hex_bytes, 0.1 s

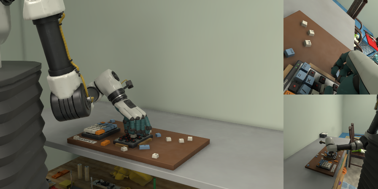R -19 439 1240, 5 100 -3, 82 -6 -57, 14, tips 17 26 106, 18 68 108, 6 43 74, -9 40 66, -21 39 60. Base. Camera 485, 0 22 97, 100 1 0

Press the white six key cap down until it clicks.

7FF7FB825800800800D80800800800800800800800800800800800800800800800800800800
